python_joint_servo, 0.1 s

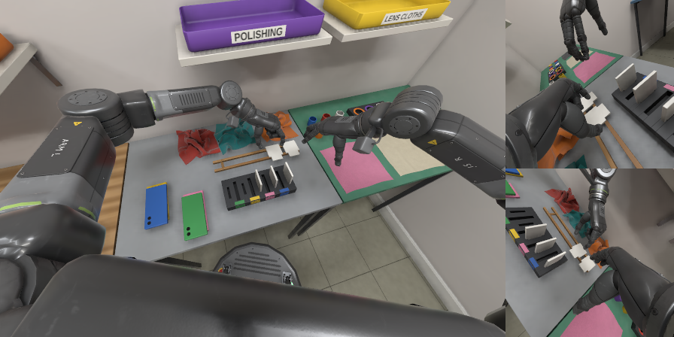R joints 69 55 -61 121 -106 67 -168, 436 -147 154, 0 0 -100, 65 76 0, 96, tips 15 -12 123, 21 106 124, 4 106 125, -13 107 122, -28 104 102. L joints 86 29 -98 79 129 -45 -51, 503 3 82, -13 -21 -97, -15 97 -19, 41, tips 15 -9 125, 15 -84 126, 6 -44 74, -10 -40 66, -22 -40 60. Torso joints 260. Base. Head 8 54. Camera 98 9 555, 52 8 -85, 14 -99 -1
right.servo_j([1.206, 0.964, -1.073, 2.104, -1.849, 1.175, -2.935])
right.gripper.move(0.096)
right.move_thumb(0.015, -0.012, 0.123)
right.move_index(0.021, 0.106, 0.124)
right.move_middle(0.004, 0.106, 0.125)
right.move_ring(-0.013, 0.107, 0.122)
right.move_little(-0.028, 0.104, 0.102)
left.servo_j([1.508, 0.504, -1.709, 1.374, 2.253, -0.786, -0.889])
left.gripper.move(0.041)
left.move_thumb(0.015, -0.009, 0.125)
left.move_index(0.015, -0.084, 0.126)
left.move_middle(0.006, -0.044, 0.074)
left.move_ring(-0.010, -0.040, 0.066)
left.move_little(-0.022, -0.040, 0.060)
torso.move(0.260)
base.move(0.000, 0.000, 0.000)
head.move(0.139, 0.943)

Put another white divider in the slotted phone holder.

left.servo_j([1.518, 0.445, -1.737, 1.278, 2.268, -0.821, -0.776])
left.gripper.move(0.040)
left.move_thumb(0.015, -0.008, 0.125)
left.move_index(0.015, -0.085, 0.126)
left.move_ring(-0.010, -0.040, 0.065)
left.move_little(-0.022, -0.040, 0.059)
head.move(0.139, 0.942)
